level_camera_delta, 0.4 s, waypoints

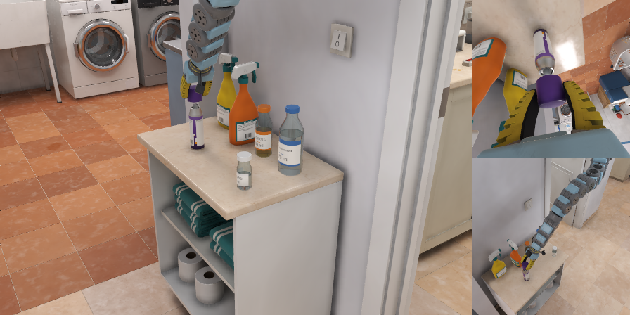R -140 486 1486, -21 80 57, -94 0 -35, 45. Base. Camera 678, -1 43 90, 100 1 0

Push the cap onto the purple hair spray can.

R499522508500500500487 B500500500
